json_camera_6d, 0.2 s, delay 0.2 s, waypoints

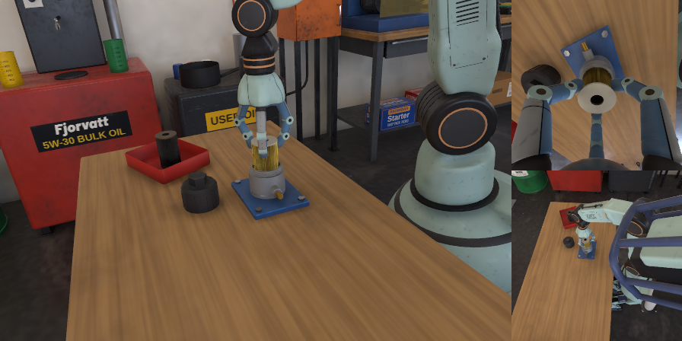R 18 -52 802, 7 89 44, 83 19 -52, 46, tips 0 -30 145, 27 16 145, -27 15 145. Base. Camera 427, -8 -89 -44
{"arm": {"position": [0.018, -0.052, 0.802], "rotation": [0.549, -0.406, 0.730, 0.833, 0.194, -0.519], "gripper": 0.046, "thumb": [0.000, -0.030, 0.145], "index": [0.027, 0.016, 0.145], "middle": [-0.027, 0.015, 0.145]}, "base": [0.000, 0.000, 0.000]}

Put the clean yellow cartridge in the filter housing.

{"arm": {"position": [0.020, -0.030, 0.812], "rotation": [0.550, -0.405, 0.731, 0.833, 0.196, -0.518], "gripper": 0.031, "thumb": [0.000, -0.003, 0.133], "index": [-0.005, -0.006, 0.125], "middle": [0.008, -0.004, 0.124]}, "base": [0.000, 0.000, 0.000]}
